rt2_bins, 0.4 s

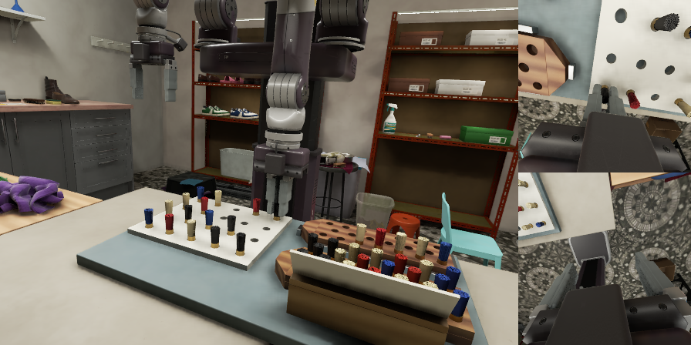R 318 -201 248, 0 0 -100, 0 -100 0, 94. L 381 171 52, 1 0 -100, 1 -100 0, 13. Base. Camera 915 362 270, -88 -39 -25, -42 91 6

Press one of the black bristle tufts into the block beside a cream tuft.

0 128 128 128 128 128 128 0 128 128 144 128 128 128 255 128 128 128
